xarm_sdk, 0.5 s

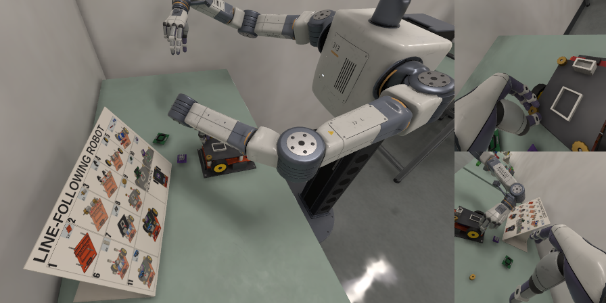R 588 -319 288, 12 32 -94, 35 87 34, 96, tips 16 -13 123, 24 106 124, 6 106 125, -10 40 66, -22 39 59. L 554 -41 84, 0 0 -100, 51 86 0, 9, tips 18 -33 124, 25 -55 125, 7 -58 125, -10 -43 56, -22 -42 51. Base. Camera 646 549 657, -20 -65 -73, -97 25 4
right.set_servo_cartesian([587.6, -319.3, 288.3, 160.1, -0.1, 158.3])
right.set_gripper_position(850)
right.move_thumb(15.5, -12.9, 122.8)
right.move_index(23.8, 105.8, 124.3)
right.move_middle(6.0, 105.9, 125.2)
right.move_ring(-10.0, 40.4, 65.8)
right.move_little(-21.6, 39.3, 59.2)
left.set_servo_cartesian([554.0, -41.0, 84.4, -179.9, 0.3, 149.7])
left.set_gripper_position(77)
left.move_thumb(17.9, -32.7, 124.1)
left.move_index(24.7, -54.9, 125.2)
left.move_middle(6.5, -58.0, 125.4)
left.move_ring(-10.0, -42.6, 55.7)
left.move_little(-22.0, -41.6, 50.7)
base.move(0.0, 0.0, 0.0)

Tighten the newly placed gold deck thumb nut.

right.set_servo_cartesian([580.5, -291.0, 221.2, 166.2, 4.1, 176.4])
right.set_gripper_position(538)
right.move_thumb(15.0, 10.9, 124.2)
right.move_index(23.7, 83.4, 125.5)
right.move_middle(6.0, 83.8, 125.2)
right.move_ring(-10.1, 40.3, 65.4)
right.move_little(-21.1, 39.4, 59.3)
left.set_servo_cartesian([556.0, -42.7, 85.3, -179.9, 0.2, 149.7])
left.set_gripper_position(167)
left.move_thumb(17.6, -26.2, 124.4)
left.move_index(25.2, -63.2, 125.3)
left.move_middle(6.6, -65.1, 125.6)
left.move_ring(-10.1, -42.4, 55.8)
left.move_little(-21.5, -41.3, 51.1)
base.move(0.0, 0.1, 0.0)
